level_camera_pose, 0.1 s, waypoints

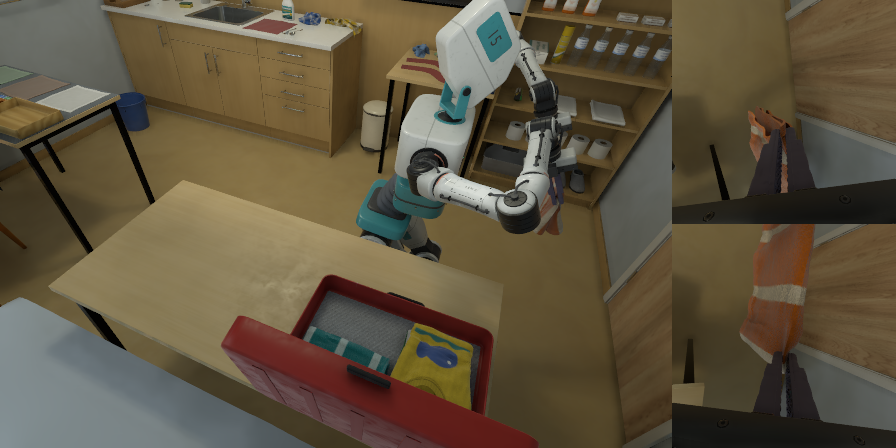R 705 698 873, 50 86 -10, 80 -50 -32, 7. L 784 697 1072, 43 87 -26, 81 -50 -32, 7. Base. Camera 968, 2 69 73, 100 -3 0
R676675468550586490580450468007 L696674518543587474581450468007 B500500500

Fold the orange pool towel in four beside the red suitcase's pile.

R676674468550586490580450468004 L696674518543587474581450468005 B502500499
